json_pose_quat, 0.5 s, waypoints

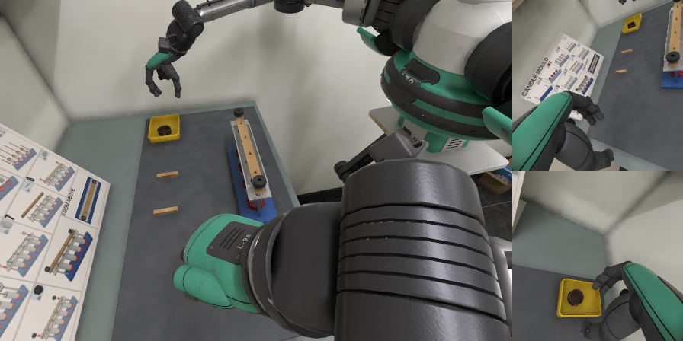R 643 -307 183, -1 -1 -100, 90 -43 0, 50, tips 15 14 125, 24 79 126, 6 79 126, -10 40 66, -21 39 59. L 519 312 263, 0 0 -100, -69 72 0, 46, tips 15 -16 124, 24 -77 125, 6 -77 125, -10 -40 66, -21 -39 59. Base. Camera 523 426 551, -14 -69 -71, -98 20 0
{"right": {"position": [0.643, -0.307, 0.183], "rotation": [0.001, 0.846, 0.533, -0.005], "gripper": 0.050, "thumb": [0.015, 0.014, 0.125], "index": [0.024, 0.079, 0.126], "middle": [0.006, 0.079, 0.126], "ring": [-0.010, 0.040, 0.066], "little": [-0.021, 0.039, 0.059]}, "left": {"position": [0.519, 0.312, 0.263], "rotation": [0.001, 0.372, -0.928, -0.002], "gripper": 0.046, "thumb": [0.015, -0.016, 0.124], "index": [0.024, -0.077, 0.125], "middle": [0.006, -0.077, 0.125], "ring": [-0.010, -0.040, 0.066], "little": [-0.021, -0.039, 0.059]}, "base": [0.000, 0.000, 0.000]}

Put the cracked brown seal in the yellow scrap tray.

{"done": true}
